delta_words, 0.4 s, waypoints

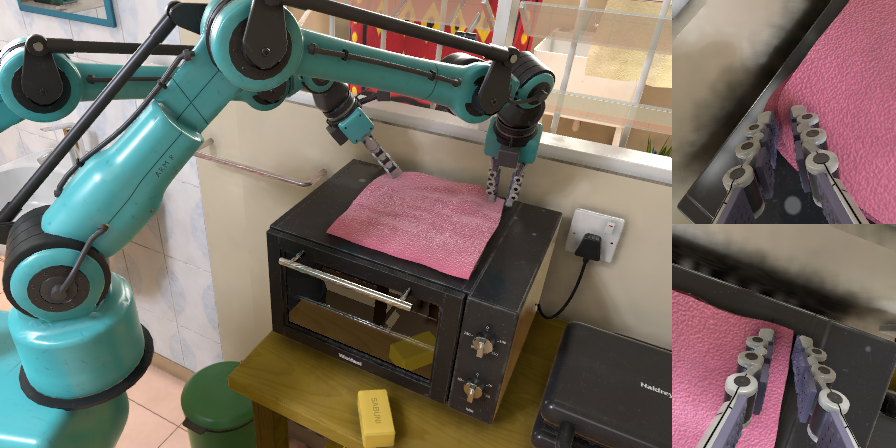R 313 497 893, 12 94 33, 93 2 -38, 17. L 116 498 1001, 60 78 16, 27 -1 -96, 13. Camera 784, 1 54 84, 100 -1 0

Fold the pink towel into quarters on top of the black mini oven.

R left 7 down 4 away 4 tipnear 1 close 11 L right 3 down 4 near 7 tipaway 0 close 6
